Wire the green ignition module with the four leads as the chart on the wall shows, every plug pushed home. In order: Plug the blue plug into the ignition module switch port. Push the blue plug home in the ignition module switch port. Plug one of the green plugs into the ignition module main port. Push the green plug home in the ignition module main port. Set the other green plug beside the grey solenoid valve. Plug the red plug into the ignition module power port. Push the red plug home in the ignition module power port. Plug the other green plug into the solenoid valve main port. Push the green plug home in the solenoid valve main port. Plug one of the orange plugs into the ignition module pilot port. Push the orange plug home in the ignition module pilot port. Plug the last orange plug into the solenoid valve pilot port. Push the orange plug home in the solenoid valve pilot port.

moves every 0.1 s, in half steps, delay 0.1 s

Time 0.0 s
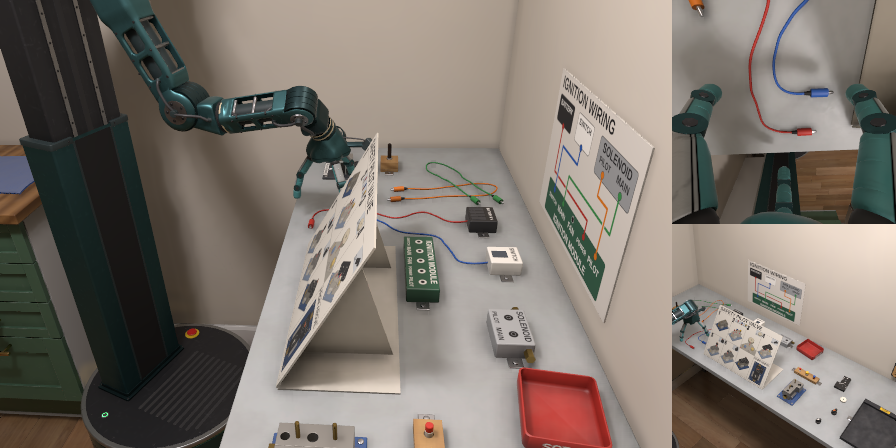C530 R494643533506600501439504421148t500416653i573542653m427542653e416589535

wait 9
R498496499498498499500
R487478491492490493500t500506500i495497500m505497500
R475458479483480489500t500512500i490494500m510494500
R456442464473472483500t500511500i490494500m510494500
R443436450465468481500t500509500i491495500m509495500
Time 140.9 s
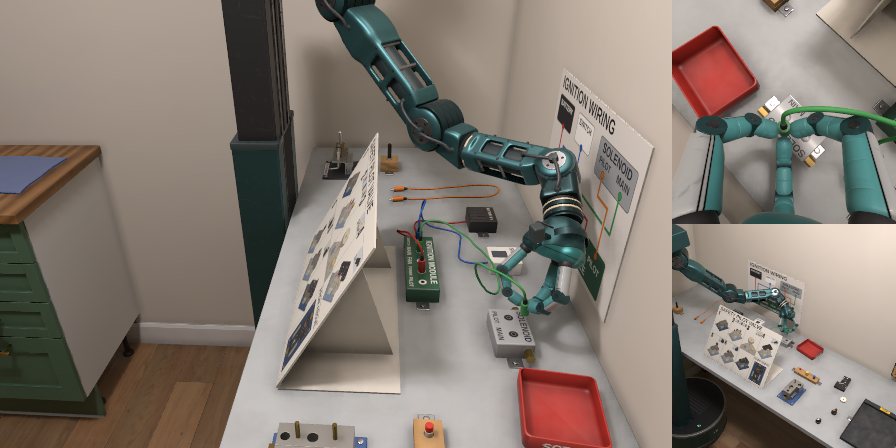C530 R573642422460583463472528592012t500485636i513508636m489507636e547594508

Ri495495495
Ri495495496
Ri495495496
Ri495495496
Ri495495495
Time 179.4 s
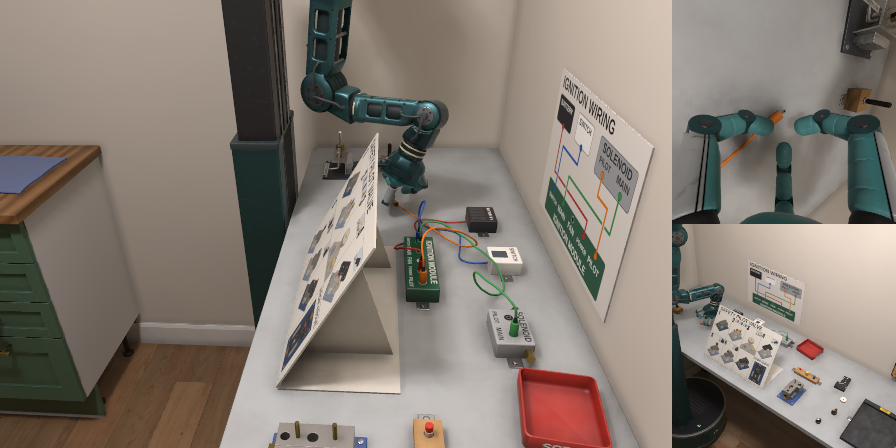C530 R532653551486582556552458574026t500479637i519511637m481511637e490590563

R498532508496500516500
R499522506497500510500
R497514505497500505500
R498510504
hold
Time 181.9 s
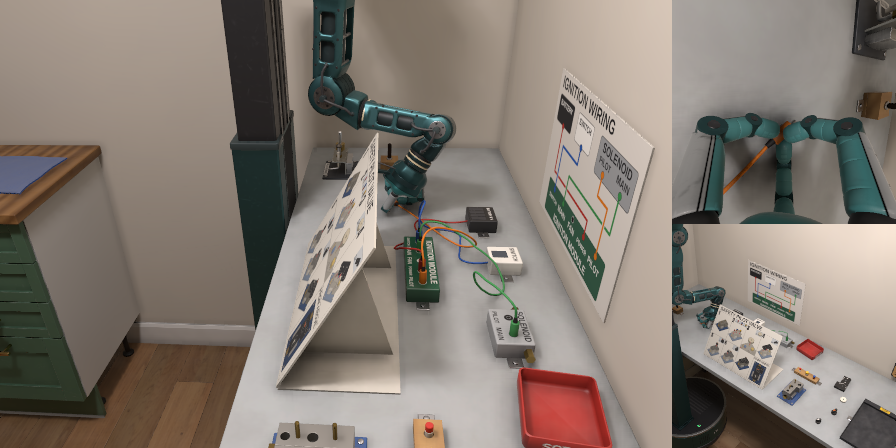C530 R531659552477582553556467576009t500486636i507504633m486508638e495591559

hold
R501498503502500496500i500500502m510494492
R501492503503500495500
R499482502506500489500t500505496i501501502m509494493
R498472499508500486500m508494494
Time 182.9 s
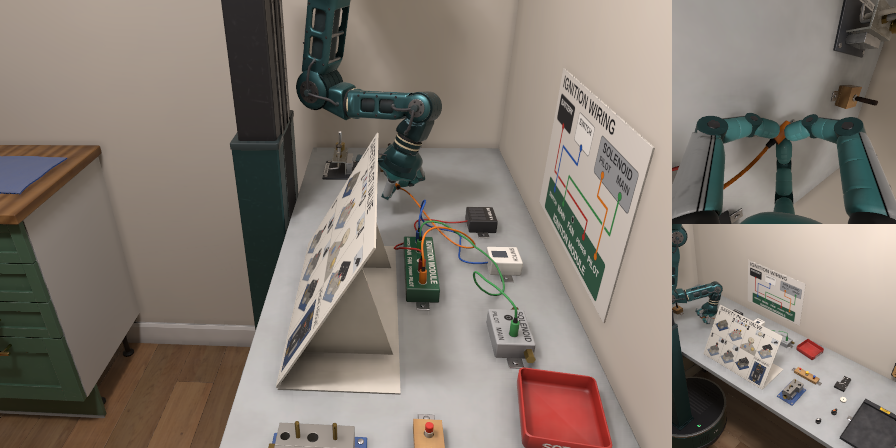C530 R532645550497581558547450572010t500485636i509505635m486508637e488589565

R502484496502500492500t500506495i499500500m509493491
Rt500505496m508494493
Rm508494493
R501500498i500500501m508494494
Rm508494494
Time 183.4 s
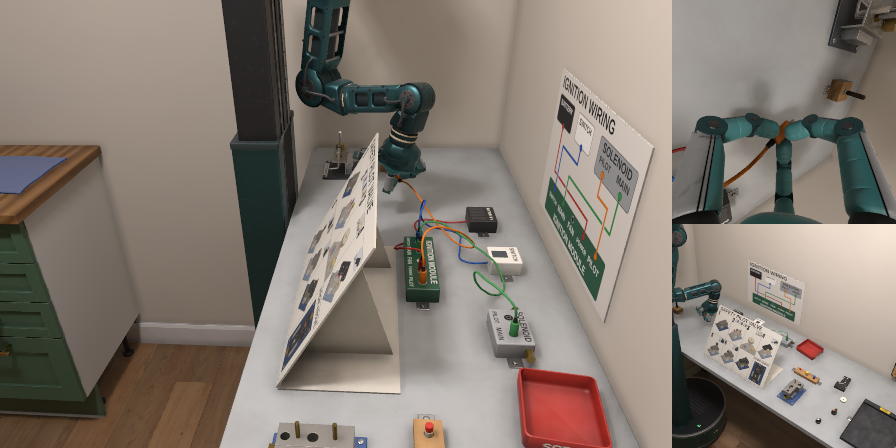C530 R532642550502580560544446572010t500485636i509505635m486508637e487589568

R508494489496502498500
R529480468489502492500
R549466447482504483500
R559456434478506481500
R558452427477508480500
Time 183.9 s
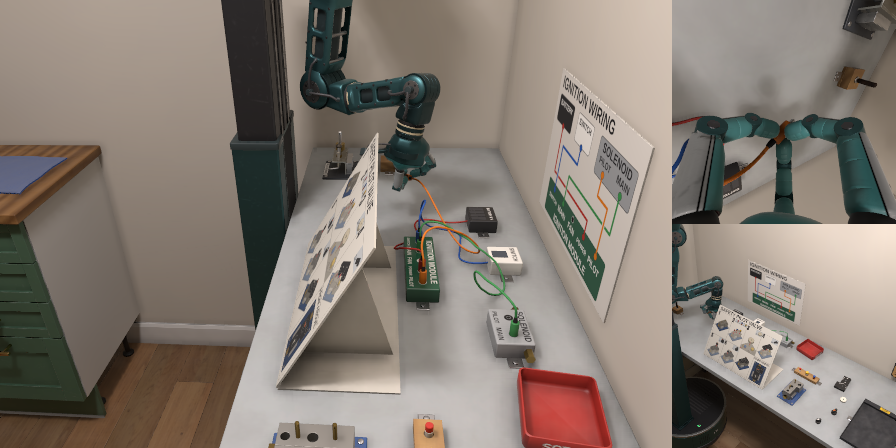C530 R539637542509585552542449575010t500485636i509505635m486508637e490589566

R556448423474508481500
R551446423474508481500
R548444424473510483500
R545444422475512484500
R541444420474512486500
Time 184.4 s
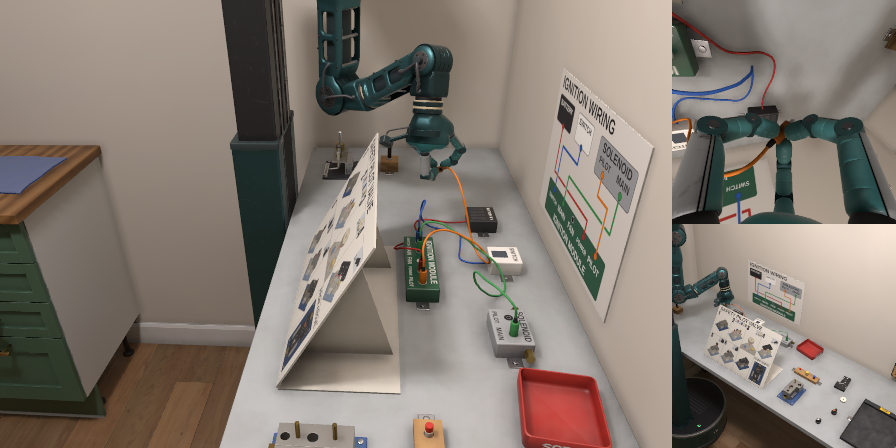C530 R553623521527591530541461582010t500485636i509505635m486508637e499591559

R538444418473514487500
R534444416473518487500
R529448413474520490500
R527454410473522492500
R524462406474524497500
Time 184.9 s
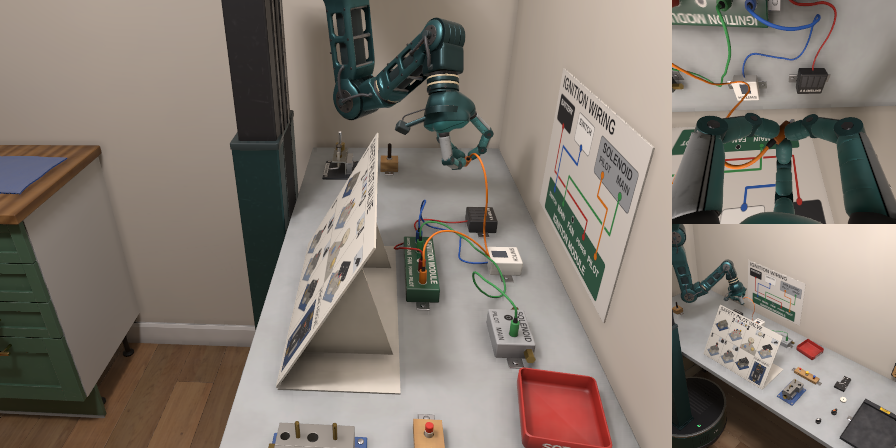C530 R563609499539592504550476583010t500485636i509505635m486508637e509591550

R522470402475528500500
R520480401477530505500
R517492402476530510500t500506496m508494493
R515504401479528514500i499500500m509493492
R513514402479526518500t500507495i498499500m510493492
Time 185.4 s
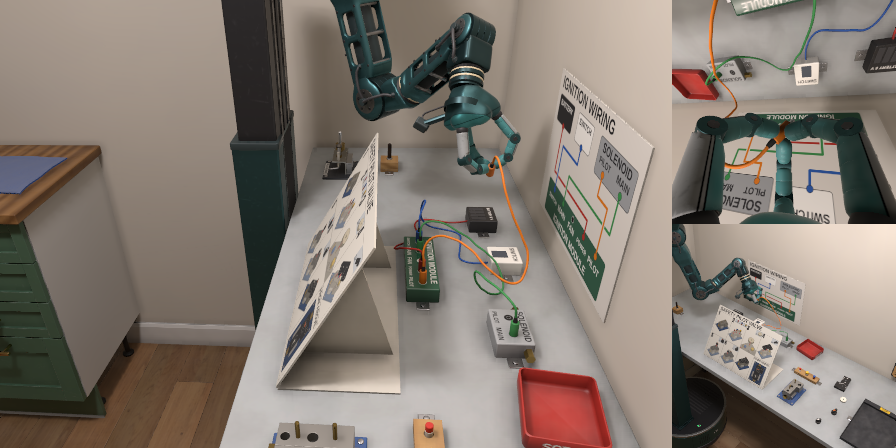C530 R568604473533591475569495572010t500485636i509505635m486508637e520588539

R511518401478524520500m510493492
R514520400477522522500i499500500m510493491
R517514398478518520500m510493491
R519502399478512515500m510493491
R518490405478508511500m510493491
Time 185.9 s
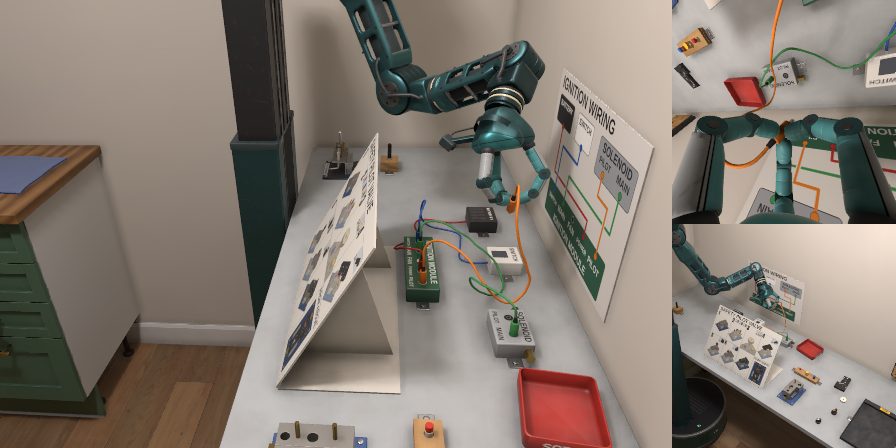C530 R571608446511588454580519556010t500485636i509505636m486508637e532581527

R515482419481506506500m510493491
R511480442487504502500m510493491
R505488473m510493491
Rt500506495m509494492
R499500502498500499500t500505497m508494494
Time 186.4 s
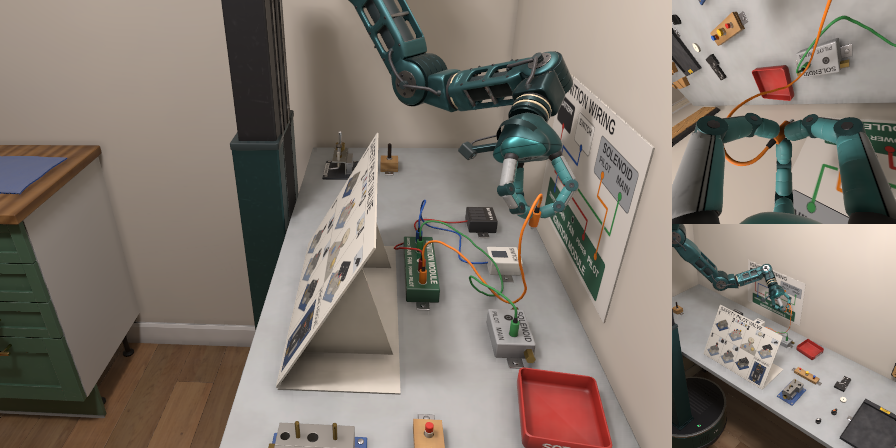C530 R573604430505583445581528551010t500485636i509505636m486508637e539573518

Rm508494494
Rm508494494
Rt500505496m508494493
Rm508494493
Rm508494493e503508499
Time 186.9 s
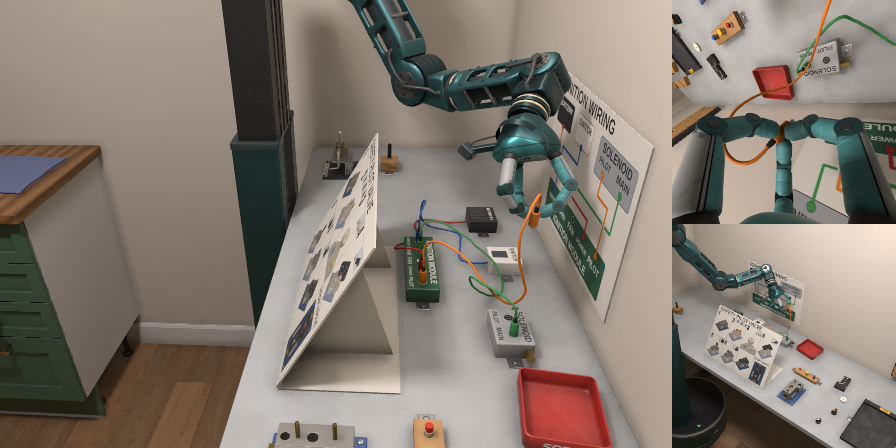C530 R573604430506583444582528550010t500485636i509505636m486508637e539574518

R502498501m508494493e504516497
Ri500500501m508494494e505522496
Re505524496
Re506528494
Re507530492
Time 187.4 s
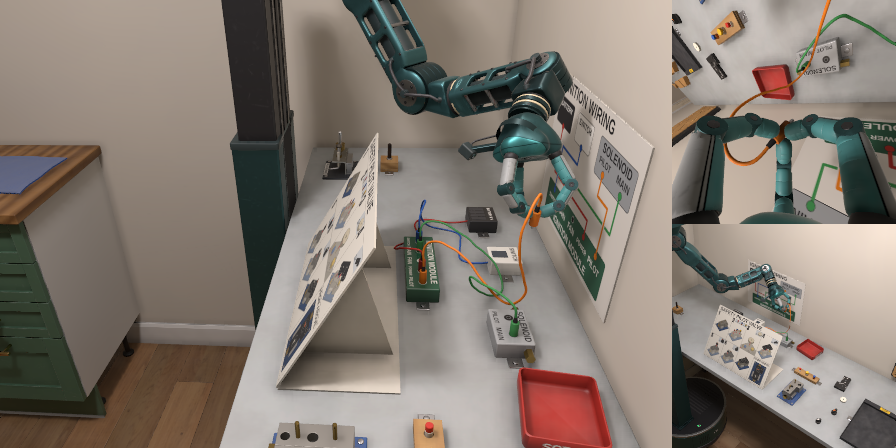C530 R573604431506583444582528550010t500485636i509505636m486508637e540578518

Re507532492
Re508532490
Re509532491
Re510532490
Re510532490
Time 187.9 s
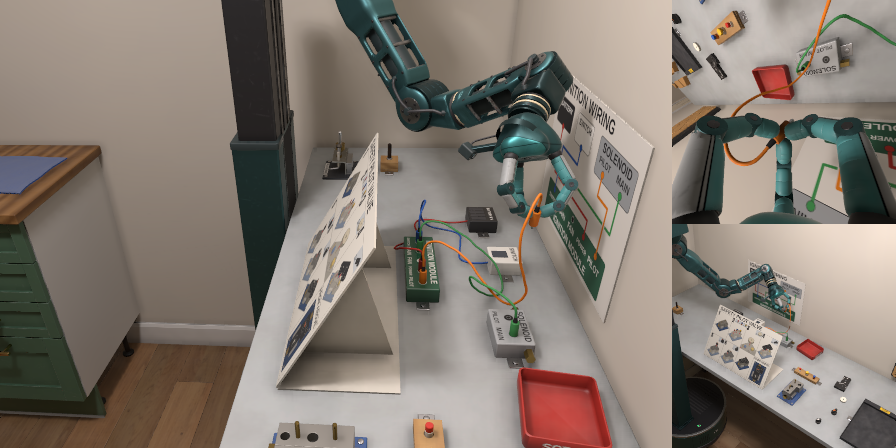C530 R573604431506583444582528550010t500485636i509505636m486508637e542586516

Re510530490
Rm507494494e510528490
Re510528490
R500500500e510524490
Re507520492
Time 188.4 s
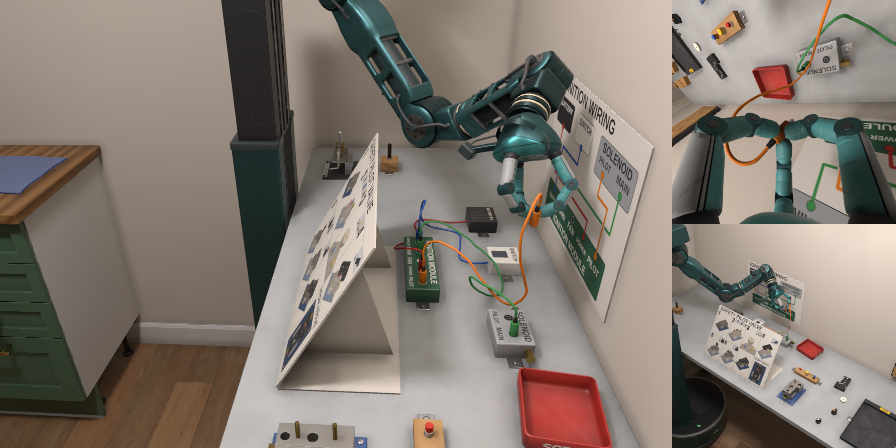C530 R573604431506583444582528550010t500485636i509505636m486508637e544594513

Re506514494
Re505512496
R500502500
hold
hold
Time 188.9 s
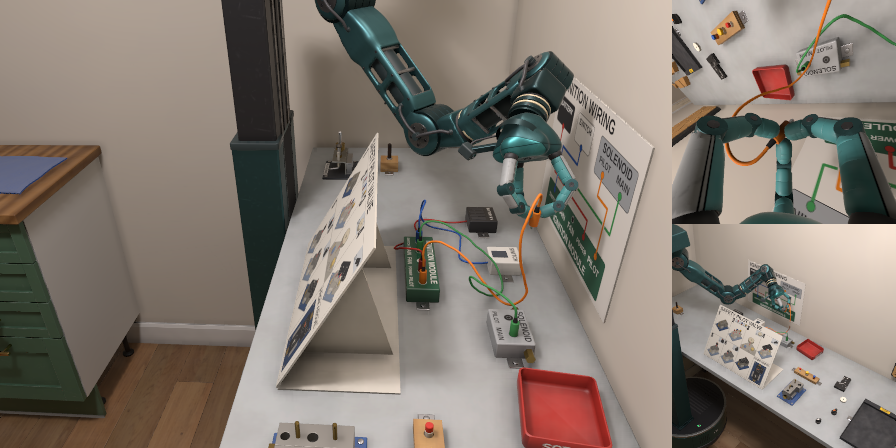C530 R573604431506583444582528550010t500485636i509505636m486508637e546597511

R482518499500512500500
R466534500500524500500
R460548498500528500500
R466556500500526500500
R478566502500518500500
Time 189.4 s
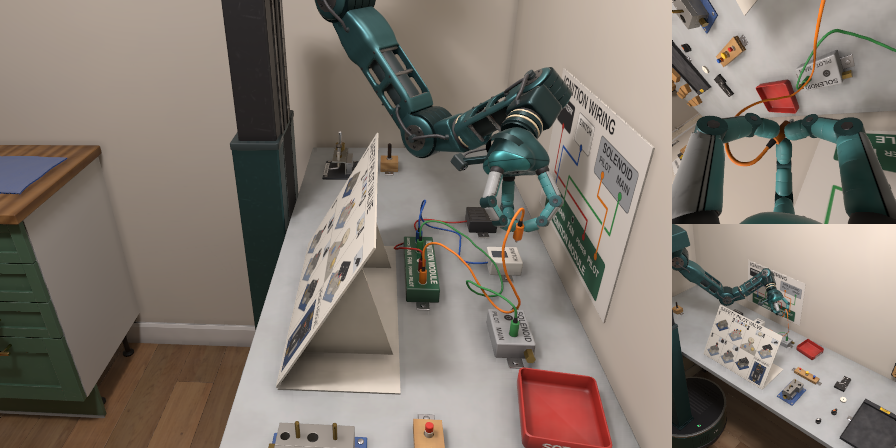C530 R567611430497583444588528538010t500485636i509505636m486508637e544599512

R494572503
R511572504500494500500
R523570504500484500500
R528564504500478500500
R528556504500476500500
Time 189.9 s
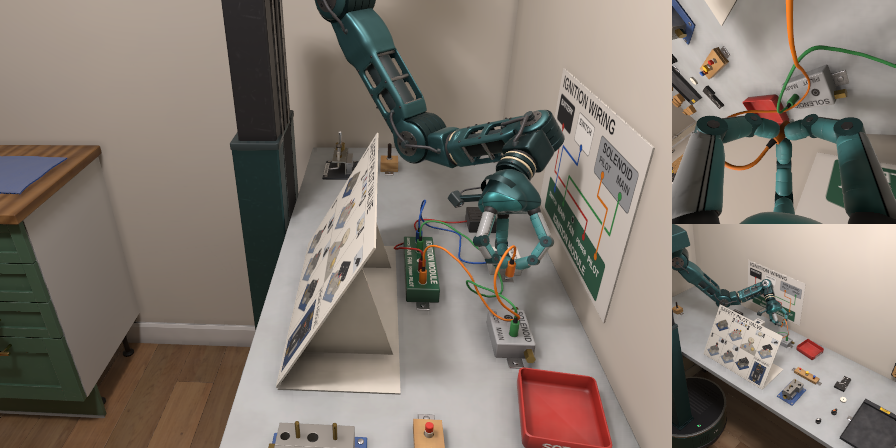C530 R568629431498583444588528539010t500485636i509505636m486508637e541603516

R522546501500480500500
R513538501500486500500
R507528499501492498500
R502522501501496498500
R498514499500498500500
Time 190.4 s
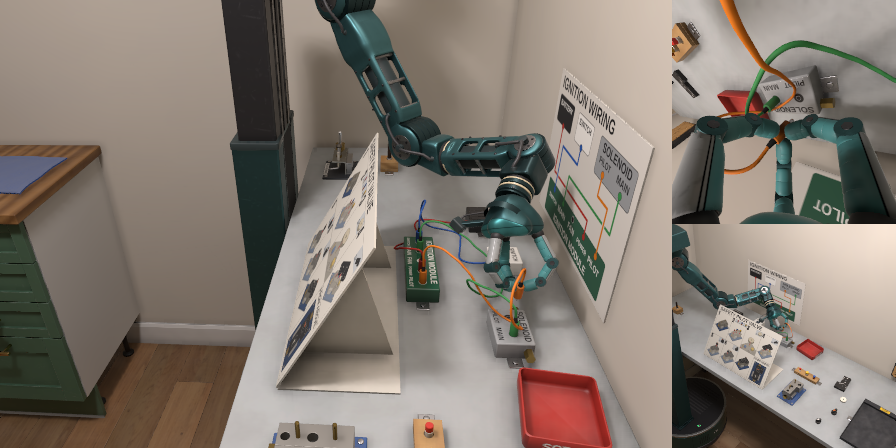C530 R573640431506583445582528550010t500485636i509505636m486508637e539606519

R498510499
hold
hold
hold
R489510499m508494493
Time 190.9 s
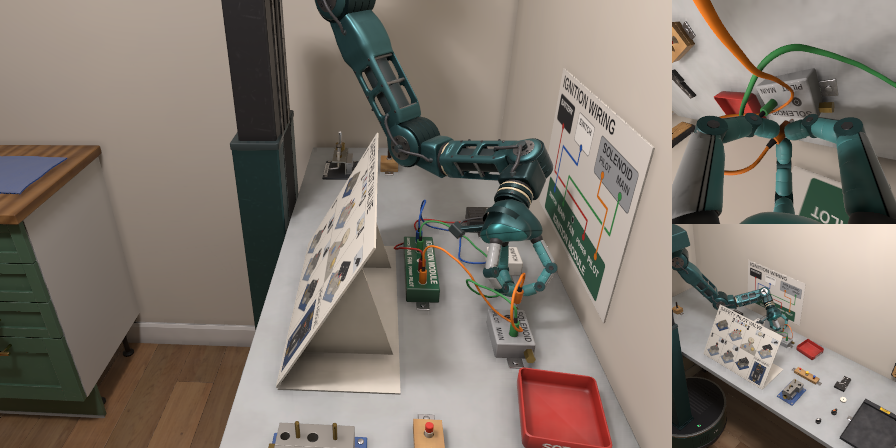C530 R572641431506583445582528550010t500485636i509505636m486508637e538607519

R481520497t500506496m508494493
R484528496t500505497i496498496m508496495
R494526499
R500522500
R502516501
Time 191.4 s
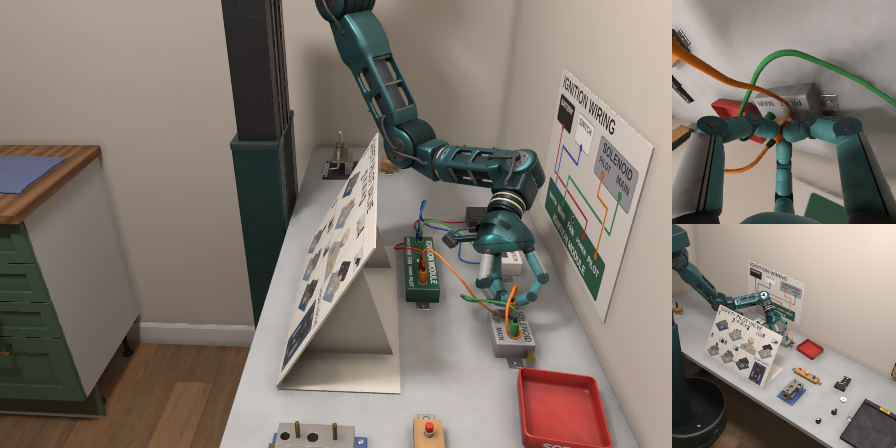C530 R570647430506583445582528550009t500485636i507504633m486508637e536608520

hold
R499504502503498499500
R499500502513496501500
R499500502523492504500
R501500503529490505500
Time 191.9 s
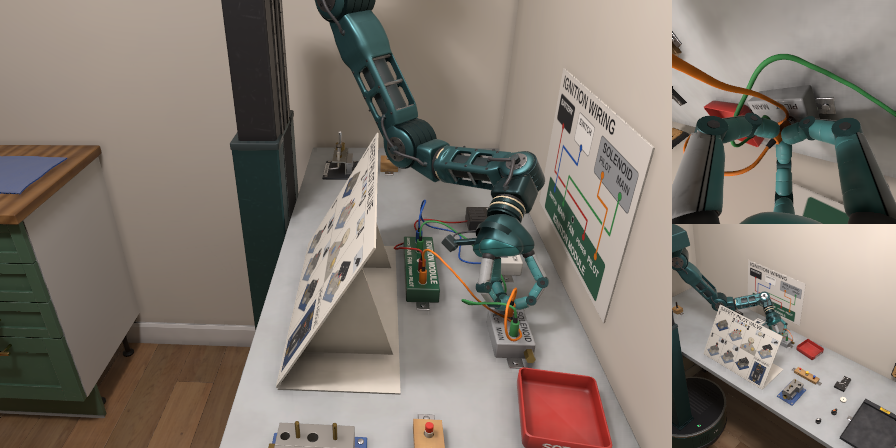C530 R570648431506586449581525554008t500485636i506503632m487508637e536607519

R499500502531490506500t500504498i501501502m506496496
R500500504531490506500i502501502
R500500504531490506500
R500498504531490506500m507496496
R499500502530490507500t500505497i499499499m508496495
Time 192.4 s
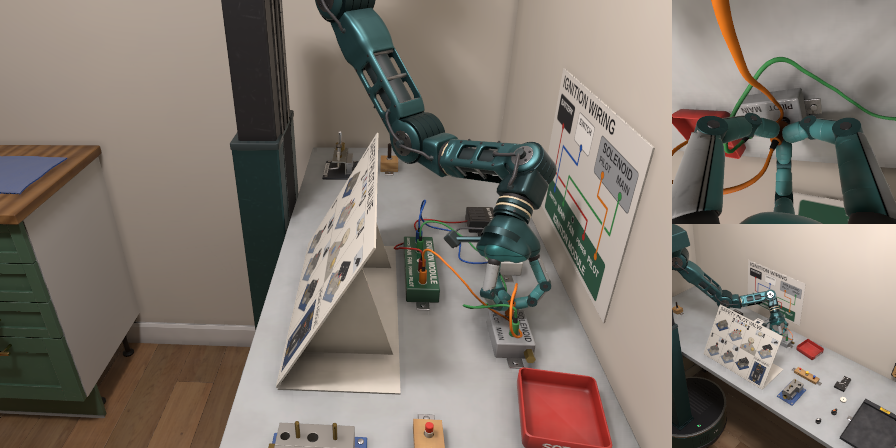C530 R570648432505597475574513566009t500485637i507504634m486508637e539601511

R500500500530490507500t500506497i498499499m509495495
R500500500528490506500t500505497i499499499m508496495
R500502500518494505500
R500506500508498502500t500506497i498499499m509495494
R499508502t500507496i497498498m510494494
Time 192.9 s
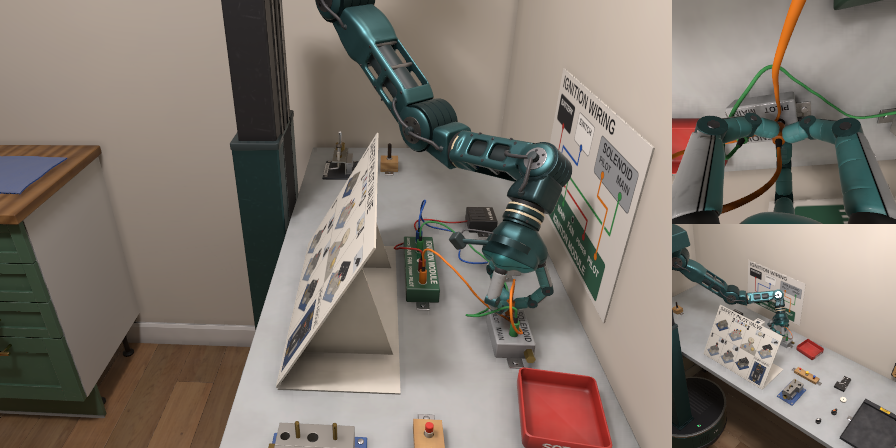C530 R570648432501600496569502573009t500485637i507504634m486508638e542591501

R499508502m511494493
hold
hold
R500500500
R499494502
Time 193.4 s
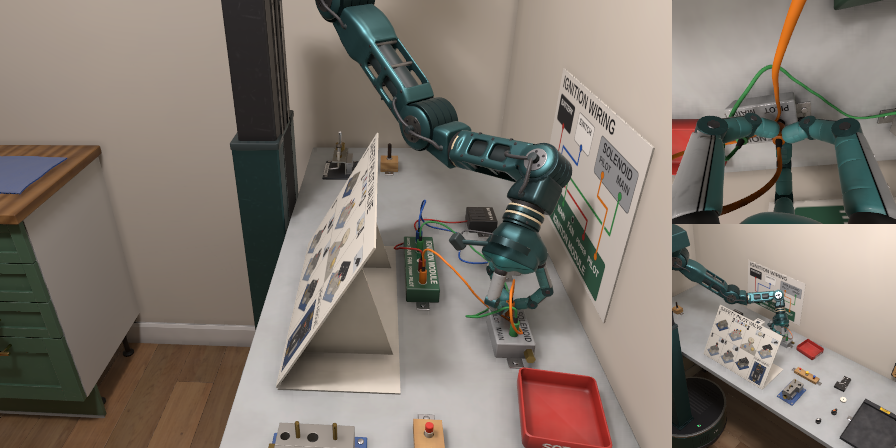C530 R570648432501600496569502573009t500485637i506504634m486508637e542590501

R500484500
R501472503m510494494
R502454501496500500500t500506497i499499499m508495495
R504440502492500498500
R504426500489500496500
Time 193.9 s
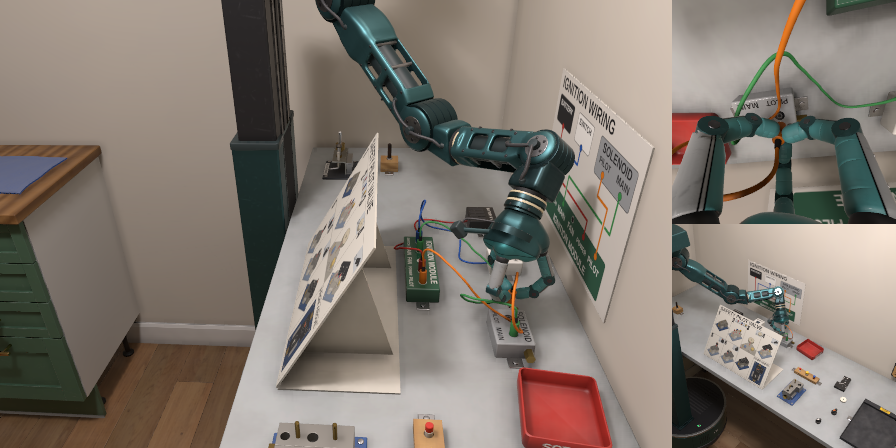C530 R570641433501600495569503572008t500485637i506504634m487508638e542591501

R504414500484500496500i498499499m509495494
R505408498478502495500t500507496
R508406498473506492500i497498498m510494493
R506408497470508493500t500507495i496498497m511494492
R503408495470510493500
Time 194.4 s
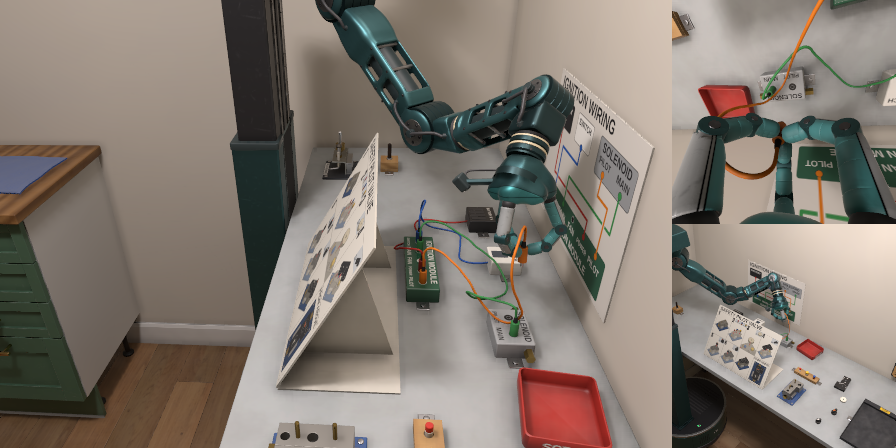C530 R571618432507597476571512569008t500486637i506504634m487508638e543593504

R497410496472510494500
R492408498472512494500
R482408499471516495500
R474414502474520497500
R461436501480524498500
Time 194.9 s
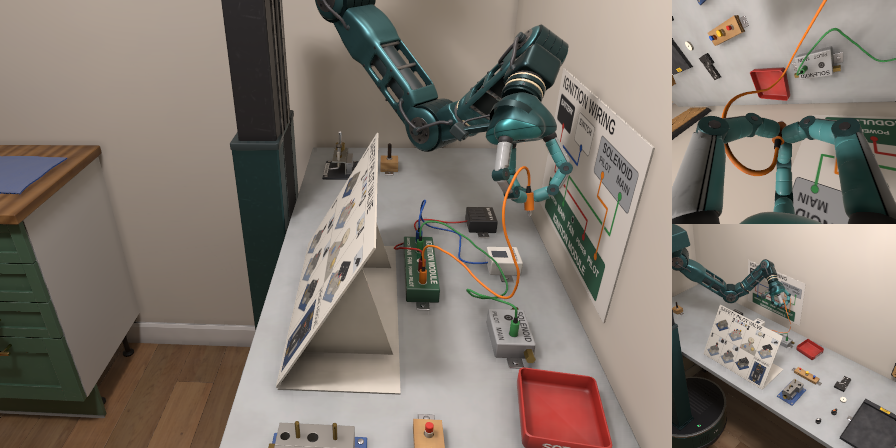C530 R569595431507587451579525556008t500485637i506504634m487508638e546593506

R451462498489528499500
R447498494498528499500
R449522493504524500500t500506496i498499499m509495494
R458534493508520502500
R471526495506514501500
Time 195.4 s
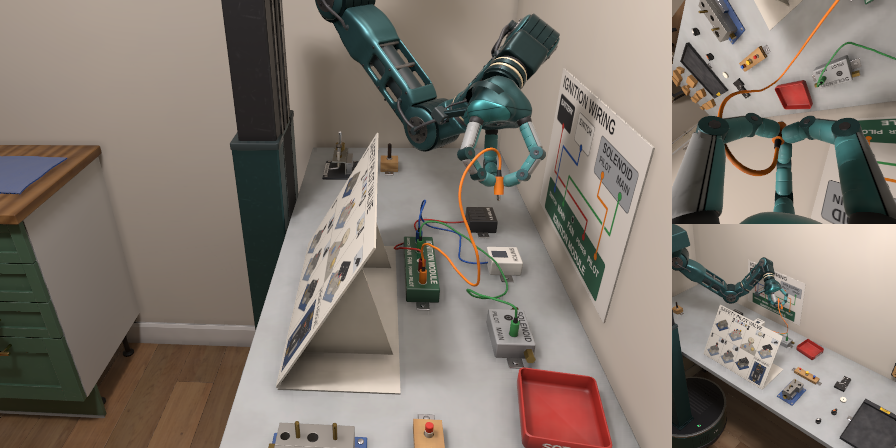C530 R556591430496584446590526535008t500485637i506504634m487508638e545592504

R485516499504508500500
hold
hold
hold
hold
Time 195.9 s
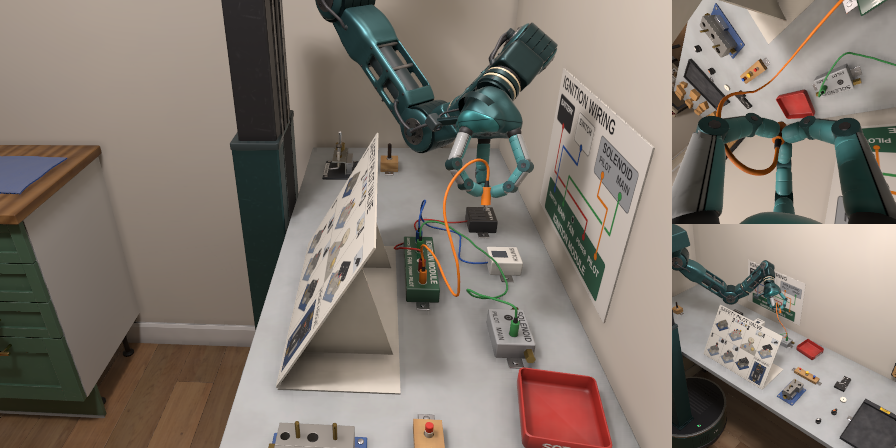C530 R554594429494586449591526532008t500485637i506504634m487508638e543593503

hold
hold
hold
hold
hold
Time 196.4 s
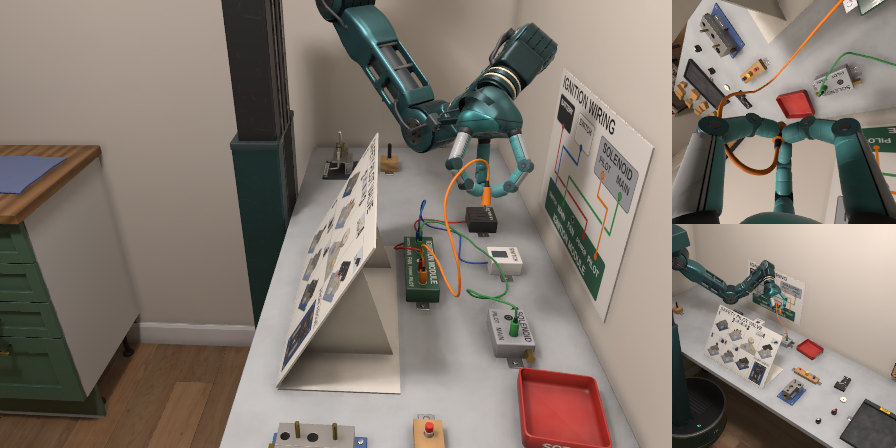C530 R554594429494586449591526532008t500485637i506504634m487508638e543592503

R499522497507502499500
R497548494517504498500
R495572493523504496500
R499584493525500496500
R509588496527490497500
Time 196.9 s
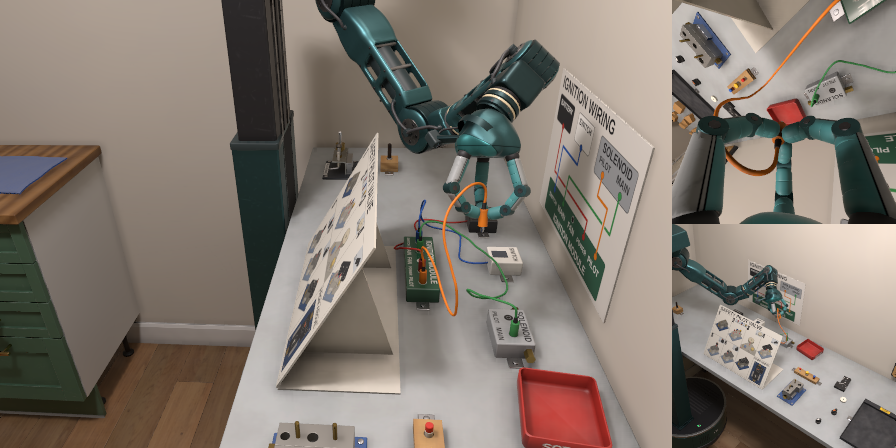C530 R553605428494591460592520532008t500485637i506504634m487508638e542592502

R519578499526482498500
R529558505523476499500t500507496i497498498m510494493
R538538505522474498500t500508495i496498497m511494492
R543528505521472500500
R543528505521472500500t500507495i497498498m510494493
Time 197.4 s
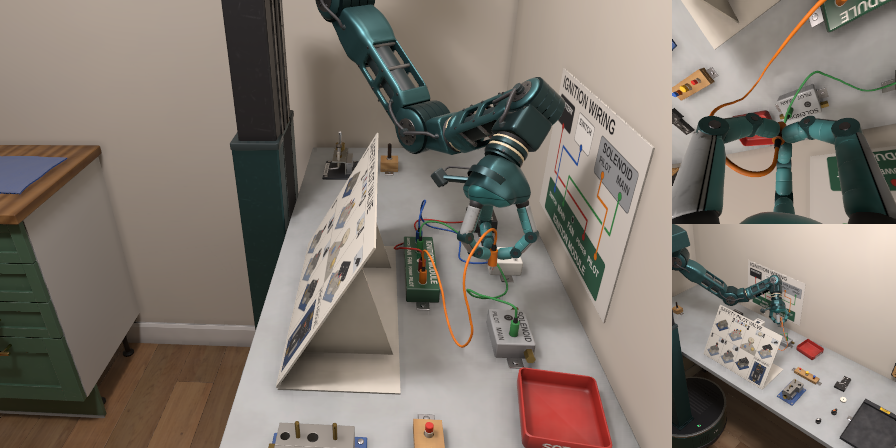C530 R560621429500598480585510552008t500486637i506504634m487508638e540592501

R543536505520470502500t500506496i498499499m509495494
R540546506517472502500t500507495i497498498m510494493
R530560507512478502500t500508495i496498497m511494492
R519566506508484502500
R507560504504492500500
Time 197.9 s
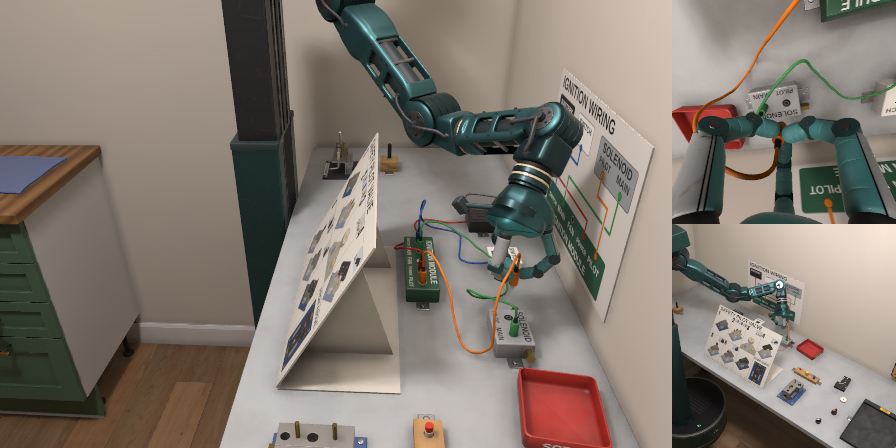C530 R569633431501600496571503571008t500486637i506504634m487508638e544587499

R502546501
R497526501t500507496i497498499m510494494
Rt500506496i498499499m509495494
hold
hold
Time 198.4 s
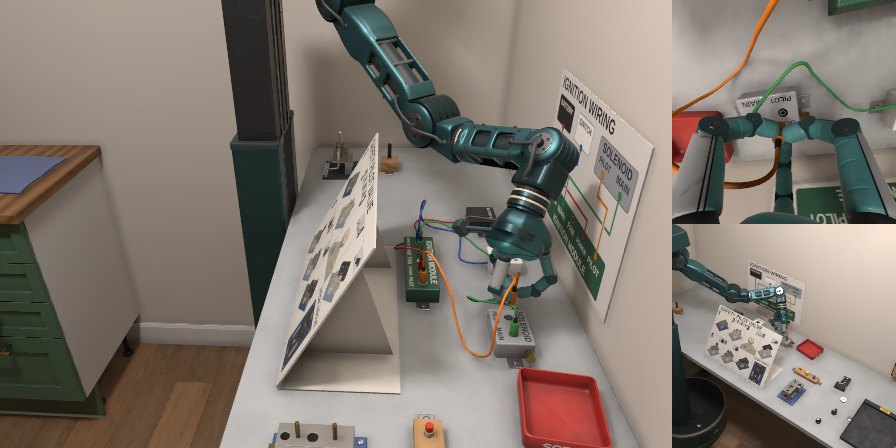C530 R570641431501600497569502572008t500486637i506504634m487508638e543589500

hold
R501512498
R503526499
R502530501
R502524501
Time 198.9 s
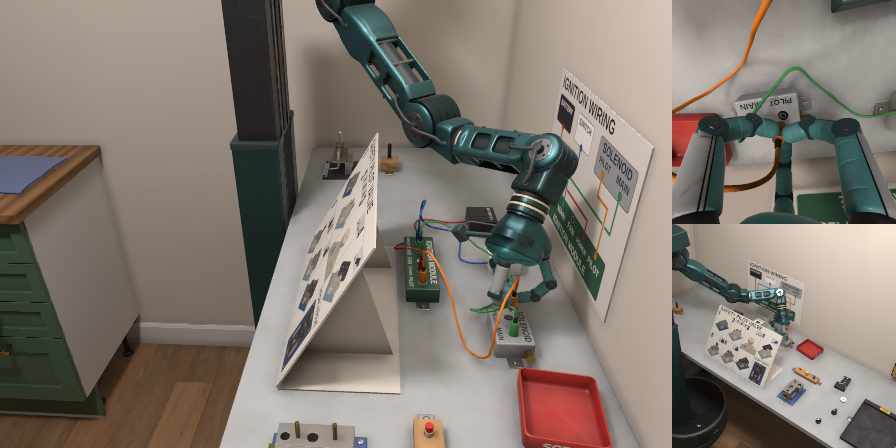C530 R570644431501600497569502572008t500485637i506504634m487508638e543588499

R500518500
R500514500
hold
R500506500
R499506502t500507496i497498498m510494493
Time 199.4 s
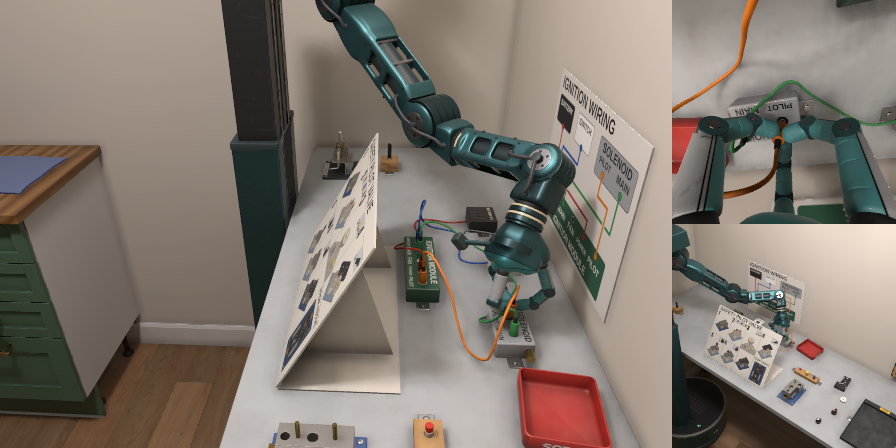C530 R570648431501600497569502572008t500486637i506504634m487508638e543588500

R498508504500500500500t500508495i496498497
R498510504m511494492
R500512504
R500512504
R498514504
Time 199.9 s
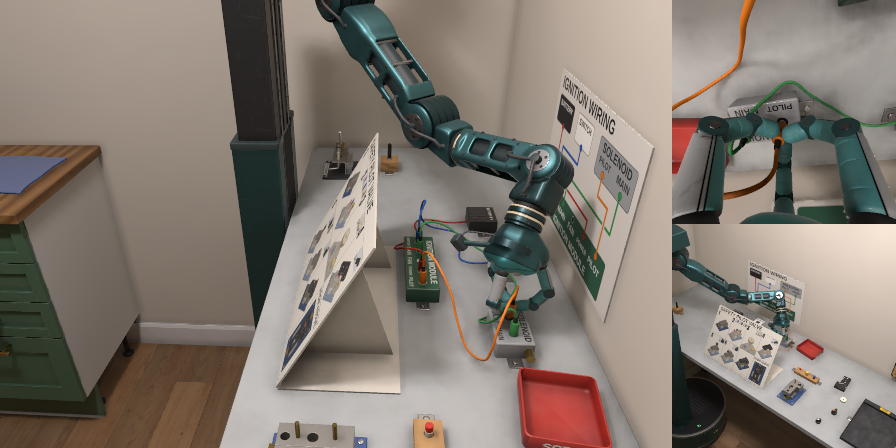C530 R570648431501600496569502572008t500486637i506504633m487508638e543589500

hold
hold
hold
R499512502t500511493i492495494m515491489
R499514502t500514490i488493490m519489484
